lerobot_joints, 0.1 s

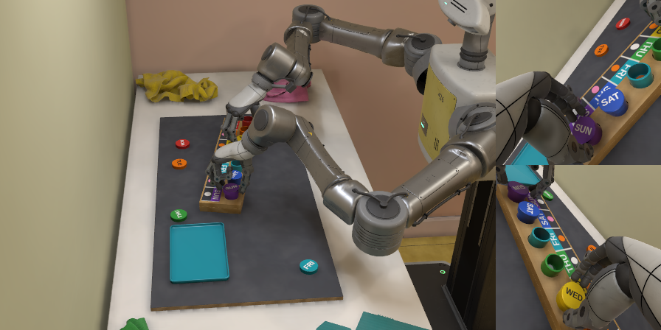R joints 77 60 -70 125 56 -69 65, 625 -106 72, 2 0 -100, 92 40 2, 42, tips 14 21 135, 26 80 136, 7 79 136, -11 45 65. L joints 67 55 -55 115 59 -74 46, 673 135 73, 2 3 -100, -90 45 0, 42, tips 14 -22 134, 26 -81 135, 7 -79 135, -11 -45 65. Torso joints 557. Base. Camera 748 1506 1015, -7 -84 -54, -100 8 0
{"right_j1.pos": 76.8, "right_j2.pos": 59.7, "right_j3.pos": -70.4, "right_j4.pos": 125.4, "right_j5.pos": 56.0, "right_j6.pos": -68.9, "right_j7.pos": 64.8, "right_grip.pos": 41, "right_thumb_x.pos": 13.6, "right_thumb_y.pos": 20.9, "right_thumb_z.pos": 134.9, "right_index_x.pos": 25.7, "right_index_y.pos": 79.7, "right_index_z.pos": 135.8, "right_middle_x.pos": 6.6, "right_middle_y.pos": 79.1, "right_middle_z.pos": 135.8, "right_ring_x.pos": -10.8, "right_ring_y.pos": 44.6, "right_ring_z.pos": 64.6, "left_j1.pos": 66.7, "left_j2.pos": 54.5, "left_j3.pos": -54.6, "left_j4.pos": 115.3, "left_j5.pos": 58.9, "left_j6.pos": -74.5, "left_j7.pos": 46.4, "left_grip.pos": 40, "left_thumb_x.pos": 13.9, "left_thumb_y.pos": -22.0, "left_thumb_z.pos": 134.3, "left_index_x.pos": 26.4, "left_index_y.pos": -80.7, "left_index_z.pos": 135.4, "left_middle_x.pos": 6.7, "left_middle_y.pos": -79.5, "left_middle_z.pos": 135.4, "left_ring_x.pos": -10.9, "left_ring_y.pos": -45.0, "left_ring_z.pos": 64.7, "t1.pos": 557.1, "forward.pos": 0.0, "left.pos": 0.0, "turn_left.pos": 0.0}

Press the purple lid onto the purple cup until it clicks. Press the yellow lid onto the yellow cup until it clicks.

{"right_j1.pos": 78.2, "right_j2.pos": 60.9, "right_j3.pos": -69.3, "right_j4.pos": 126.1, "right_j5.pos": 60.1, "right_j6.pos": -69.7, "right_j7.pos": 64.2, "right_grip.pos": 47, "right_thumb_x.pos": 12.9, "right_thumb_y.pos": 17.4, "right_thumb_z.pos": 134.6, "right_index_x.pos": 25.7, "right_index_y.pos": 82.6, "right_index_z.pos": 135.8, "right_middle_x.pos": 6.6, "right_middle_y.pos": 82.4, "right_middle_z.pos": 135.8, "right_ring_x.pos": -10.8, "right_ring_y.pos": 43.6, "right_ring_z.pos": 69.6, "left_j1.pos": 67.1, "left_j2.pos": 55.8, "left_j3.pos": -53.1, "left_j4.pos": 116.4, "left_j5.pos": 61.6, "left_j6.pos": -74.9, "left_j7.pos": 46.6, "left_grip.pos": 47, "left_thumb_x.pos": 13.1, "left_thumb_y.pos": -18.4, "left_thumb_z.pos": 134.3, "left_index_x.pos": 25.4, "left_index_y.pos": -82.7, "left_index_z.pos": 135.4, "left_middle_x.pos": 6.7, "left_middle_y.pos": -82.7, "left_middle_z.pos": 135.4, "left_ring_x.pos": -10.9, "left_ring_y.pos": -44.0, "left_ring_z.pos": 69.7, "t1.pos": 557.2, "forward.pos": -0.1, "left.pos": 0.0, "turn_left.pos": 0.0}
